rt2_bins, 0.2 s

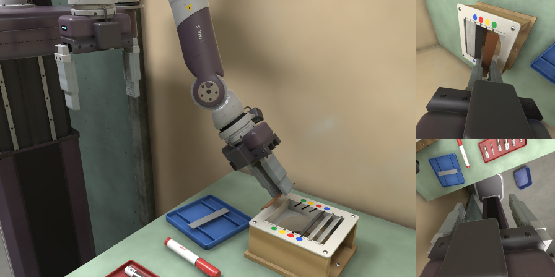R 350 1 311, 0 0 -100, 0 -100 0, 94. L 526 246 119, 56 28 -78, -79 -9 -61, 17. Camera 906 -259 474, -70 60 -38, 66 75 -1

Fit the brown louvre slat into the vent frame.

0 128 128 128 128 128 128 0 138 133 123 131 115 130 255
